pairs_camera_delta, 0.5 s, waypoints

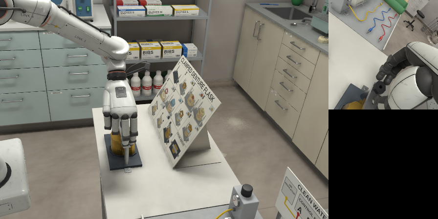R -131 91 1164, -8 85 51, 26 52 -82, 35, tips 21 38 176, 34 95 178, 8 95 178, -14 57 93, -31 56 84. Base. Camera 824, 6 -85 -52

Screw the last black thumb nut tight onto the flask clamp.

position x=-3 y=+1 z=-3 rotation rx=+3.8 ry=-46.3 rz=-28.4 grip=+1 thumb thumb_x=+0 thumb_y=+0 thumb_z=+0 index index_x=+0 index_y=+0 index_z=+0 ring ring_x=+0 ring_y=+0 ring_z=+0 little little_x=+1 little_y=+0 little_z=-1 | base forward=+0 left=+0 turn_left=+0.0
